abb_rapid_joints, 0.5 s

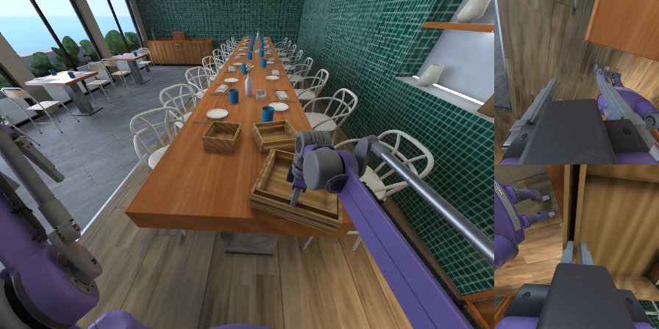R joints -5 -5 87 0 86 -66, 389 -142 85, 0 0 -100, 95 -31 0, 13. L joints 53 16 50 4 88 -34, 278 526 271, 0 0 -100, 34 -94 0, 80. Torso joints 329. Camera 40 4 566, 74 4 -67, 5 -100 0
T_ROB_R: MoveAbsJ [-5.2,-5.0,87.2,-0.5,85.7,-66.4], vmax, fine, tool0;
T_ROB_R: g_MoveTo 12.9;
T_ROB_L: MoveAbsJ [53.4,15.9,49.9,3.5,87.6,-33.7], vmax, fine, tool0;
T_ROB_L: g_MoveTo 80.0;
Set_torso [329.3];

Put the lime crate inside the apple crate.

T_ROB_R: MoveAbsJ [-4.2,3.8,79.4,4.9,82.4,-59.6], vmax, fine, tool0;
